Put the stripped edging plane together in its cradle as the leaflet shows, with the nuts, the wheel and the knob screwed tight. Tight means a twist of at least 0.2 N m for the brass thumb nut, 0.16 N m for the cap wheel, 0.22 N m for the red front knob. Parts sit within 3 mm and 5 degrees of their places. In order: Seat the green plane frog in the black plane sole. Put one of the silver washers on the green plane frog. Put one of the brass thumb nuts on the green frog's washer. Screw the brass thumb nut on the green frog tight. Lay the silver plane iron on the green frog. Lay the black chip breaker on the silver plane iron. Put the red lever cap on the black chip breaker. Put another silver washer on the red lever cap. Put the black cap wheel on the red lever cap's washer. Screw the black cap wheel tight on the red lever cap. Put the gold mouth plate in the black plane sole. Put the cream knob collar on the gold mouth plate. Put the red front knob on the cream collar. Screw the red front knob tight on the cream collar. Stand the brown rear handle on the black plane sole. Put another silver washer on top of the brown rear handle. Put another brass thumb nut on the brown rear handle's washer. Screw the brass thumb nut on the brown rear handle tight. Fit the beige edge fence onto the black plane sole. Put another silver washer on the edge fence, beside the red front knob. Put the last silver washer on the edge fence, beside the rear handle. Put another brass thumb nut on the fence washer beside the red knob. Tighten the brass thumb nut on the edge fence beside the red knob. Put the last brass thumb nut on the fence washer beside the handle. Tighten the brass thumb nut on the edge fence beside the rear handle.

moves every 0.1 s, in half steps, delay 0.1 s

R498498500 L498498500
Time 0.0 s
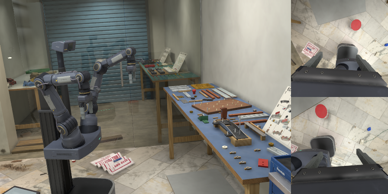C514 R406620643500600500482500402110e336569676 L469598779500600500482500402110e404571808

R498496500 L498496500
R498488500e500488500 L498486500e500488500
R498474500e500474500 L498474500e498474500
R498462500e500460500 L498462500e498460502
R498454502e500456500 L496454501e500456500
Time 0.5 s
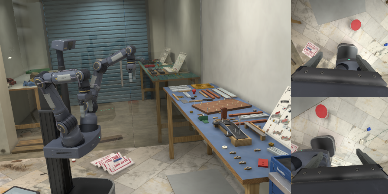C514 R406614643500600500482500402110e336565676 L469592778500600500482500402110e404566808

R498442502e500454500 L497442503e503454497
R496444501e500456500 L498444502e503456497
R496448501e500454500 L498450500e502456498
R498456500e500456500 L498456500e500456500
R498456500e500456500 L498456500e500456500
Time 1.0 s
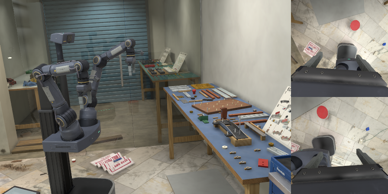C514 R406602643500600500482500402110e336553676 L469581779500600500482500402110e405555807

R498454500e500456500 L498452500e500454500
R498454502e500456500 L496454501e500456500
R498458502e500458500 L496458501e498456500
R498456500e500456500 L498456502e498456500
R498456500e500456500 L498456500e500456500
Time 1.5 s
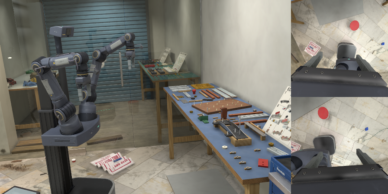C514 R406590643500600500482500402110e336542676 L469568779500600500482500402110e404543807

R498456500e500458500 L498456500e500458500
R496456501e498456500 L496456501e498456502
R496454501e498456500 L497454503e500456500
R498456500e500456500 L498456502e500456500
R498458502e500456500 L498458500e498456500
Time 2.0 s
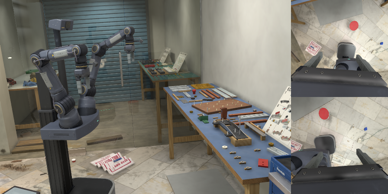C514 R406580643500600500482500402110e336531676 L469558779500600500482500402110e405532807

R498466502e498456502 L498466500e495454505
R496476501e498466502 L496476501e495466505
hold
hold
hold
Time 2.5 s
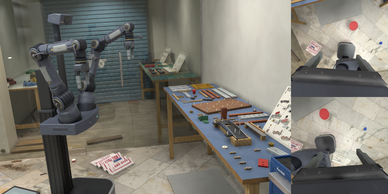C514 R406575643500600500482500402110e336524676 L469553778500600500482500402110e404526808

hold
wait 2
B502497500
B505491500
B510484501
B514477501
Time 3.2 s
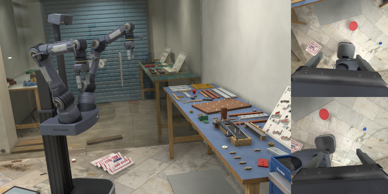C514 R407575638500600500482500402110e337524673 L471553774500600500482500402110e405526804

B518471501
L500498498 B522465501
B525459501
B528453501
B531450501
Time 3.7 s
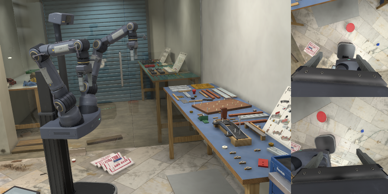C514 R416575617500600500482500402110e345524653 L479553753500600500482500402110e413526784

R498498500 B534445501
B536441502
B537439502
B539436502
B540435501
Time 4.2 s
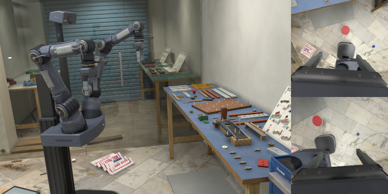C514 R430575583500600500483500401110e358524619 L492553720500600500483500401110e425526752

B540435502
B540435502
B540435502
B539437501
B538439502
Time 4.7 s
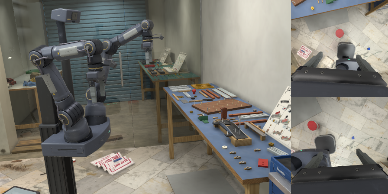C514 R444575551500600500484500401110e373524584 L505553688500600500483500401110e439526716

B535443502
B533446502
B530450501
B527455501
B524462501
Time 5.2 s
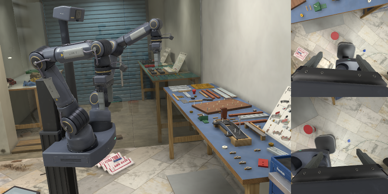C514 R456575522500600500484500401110e385524554 L517553659500600500484500401110e451526687

B520468501
B517473501
B512480500
B509485500
hold
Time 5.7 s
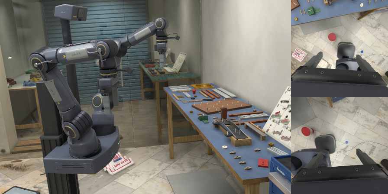C514 R462575508500600500484500401110e391524541 L523553646500600500484500401110e456526674

B506494500
B515489500
B525481500
B526480500
B519485500
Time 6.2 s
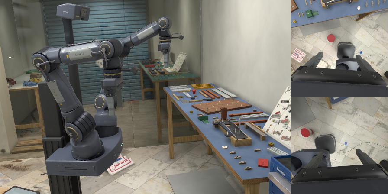C514 R470575501500600500484500401110e398524533 L530553638499600500484500401110e464526666

B510494500
B510499500
B520498500
B533496500
B544495500
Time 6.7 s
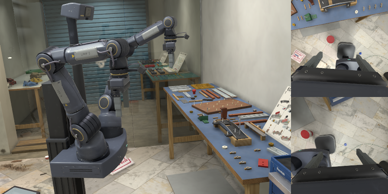C514 R477574497500600500484500401110e407524529 L538553635500600500484500401110e472526662

B554494500
B560493500
B566492500
B570492500
B569492500
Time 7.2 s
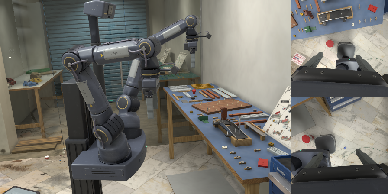C514 R512575487500600500484500401110e437524520 L572553625500600500484500401110e503526653

B569492500
B566492500
B560493500
B553494500
B544495500
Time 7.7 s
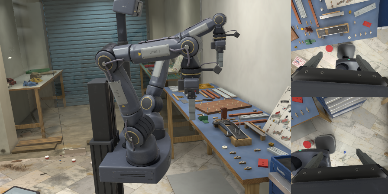C514 R540575480500600500484500401110e468524512 L600553617499600500484500401110e533526645

B534496500
B522497500
hold
hold
hold
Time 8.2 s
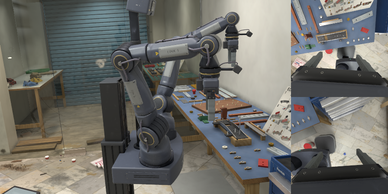C514 R548574477500600500484500401110e478524509 L609553614500600500484500401110e543526642

hold
hold
hold
hold
hold
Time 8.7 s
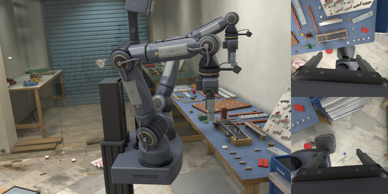C514 R549575477500600500484500401110e478524509 L609553614499600500484500401110e543526642

E506504
E528517
E561537
E596558
E622574
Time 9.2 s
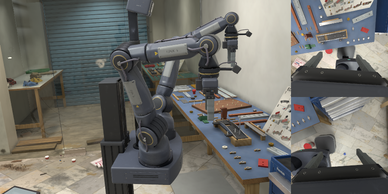C514 R549575477500600500484500401110e478524509 L609553614500600500484500401110e543526642

E633580
E627576
E605563
E570542
hold
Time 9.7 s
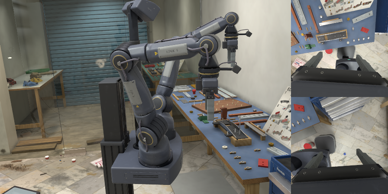C514 R549575477500600500484500401110e478524509 L609553614500600500484500401110e543526642

hold
hold
hold
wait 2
L496510512500504500461
L493522525500510500500
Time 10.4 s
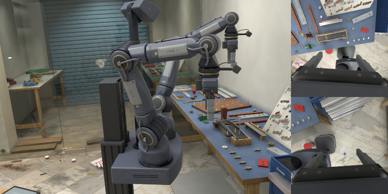C514 R549575477500600500484500401110e478524509 L609553614500600500484500401110e543526642

L488544551500520500500
L483562571500528500500
L480576588500534500500
L479582595500538500500
L479584600500540500500
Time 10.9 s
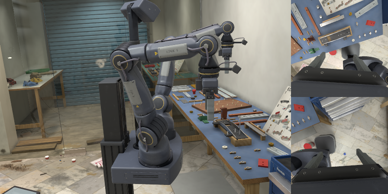C514 R549575477500600500484500401110e478524509 L606568630499600500462500407077e531525652

L478584597500540500500
L477586598501540498500
L480586598501538498500
L479588600501540498500
L479588600500540500500
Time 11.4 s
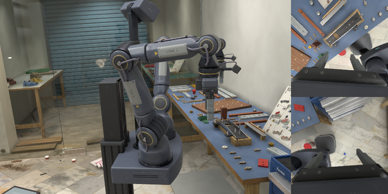C514 R549575477500600500484500401110e478524509 L601593658500600500430500429071e523525655

L480586598500540500500
L480588601500540500500
L481584597501540498500
L478586597501540498500
L477586598501540498500
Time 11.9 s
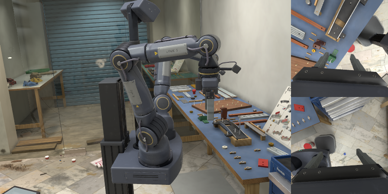C514 R549575477500600500484500401110e478524509 L596614681500600500411500454071e529526657

L479584595501538498500
L481578589501536498500
L484572579501532498500
L488560559500526500500
R498500499 L491552538500518500500
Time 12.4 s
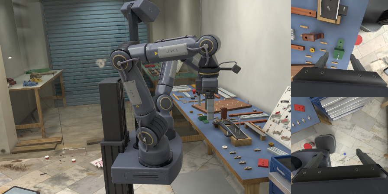C514 R549575477500600500484500401110e478524509 L592634703500600499401500483071e542533663

L495540519
L498528506
L498512499
L498504499
hold
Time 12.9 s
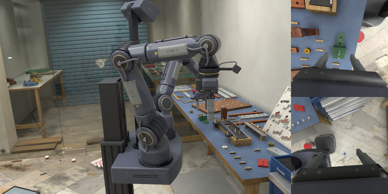C514 R549575477500600500484500401110e478524509 L591642707500600499401500489071e545535666

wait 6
L498496499
hold
hold
hold
L497510498
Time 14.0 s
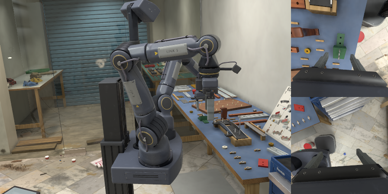C514 R549575477500600500484500401110e478524509 L591642707500600499401500489071e545535666

L497522498502502501500
L498536496
L499544494500502503500
L498544496
L498536499
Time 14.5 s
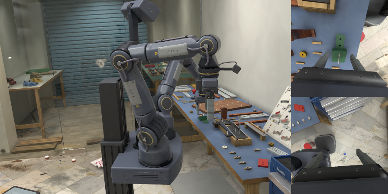C514 R549575477500600500484500401110e478524509 L591651706498600500400498490071e550539668

L497524500
L497514498
L498506499
hold
hold
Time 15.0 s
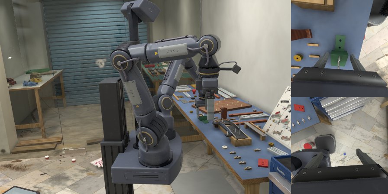C514 R549575477500600500484500401110e478524509 L591655706498600500401498490071e551540669

L498498499500500500460
L498498499500500500460
L498498499500500500460
hold
L498498499500500497460
L498498499501500498490
L498498499500500500490
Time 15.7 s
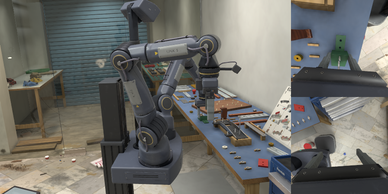C514 R549575477500600500484500401110e478524509 L591655706499600500400499490055e551540669

L498498499500500500490
hold
hold
hold
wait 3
L498482499
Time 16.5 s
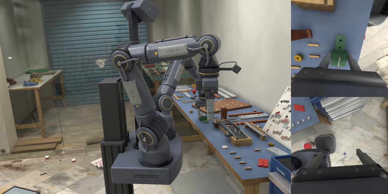C514 R549575477500600500484500401110e478524509 L591655706499600500401499490055e551540669

L501462496
L509438472
L517424442
L526420414
L533428399
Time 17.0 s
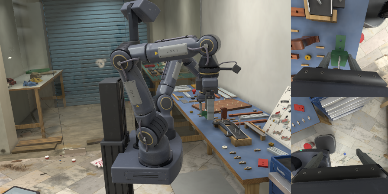C514 R549575477500600500484500401110e478524509 L595640696499600500401499490055e544533662

L537446387498500499500
L540464379
L542482373
L543490369
L542494371
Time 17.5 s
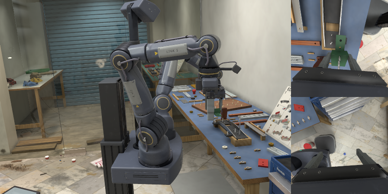C514 R549575477500600500484500401110e478524509 L605632665499600500401499490055e542529655

L541492372
L539488381
L536486391500500497500
L529490411
L519496436
